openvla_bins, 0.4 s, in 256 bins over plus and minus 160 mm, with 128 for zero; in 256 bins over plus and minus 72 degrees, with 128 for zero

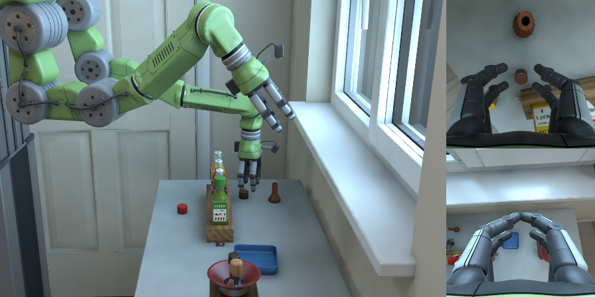R 127 -65 1191, 61 75 25, 0 32 -95, 0, tips 18 -6 146, 18 7 145, -18 24 146, -18 -24 146. L 83 110 1755, 0 95 32, -23 31 -92, 43, tips 18 30 146, 18 -30 147, -18 -30 147, -18 30 147. Base. Camera 719, 1 -95 -32

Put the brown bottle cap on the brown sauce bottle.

128 128 128 128 128 128 0 128 128 128 128 128 128 128 128 128 128 128 128 128 145 132 128 128 129 87 128 128 128 128 128 128 128 128 128 128 128 128 128 128 128
